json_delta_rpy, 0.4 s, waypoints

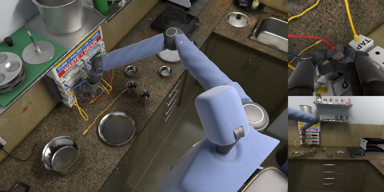R 949 68 139, 35 27 -90, 31 87 38, 0, tips 0 -13 169, 15 7 175, -15 -25 119. Base. Camera 9 381 1502, 41 -37 -83, -67 -75 0

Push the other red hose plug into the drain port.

{"arm": {"position": {"x": 5.4, "y": 0.9, "z": -2.6}, "rotation": {"roll": -0.1, "pitch": 0.2, "yaw": 0.0}, "thumb": {"thumb_x": 0.0, "thumb_y": 15.4, "thumb_z": -9.0}, "index": {"index_x": 0.0, "index_y": -20.5, "index_z": -11.1}, "middle": {"middle_x": 0.0, "middle_y": 0.0, "middle_z": -0.1}}, "base": {"forward": 0.5, "left": -0.3, "turn_left": 0.0}}
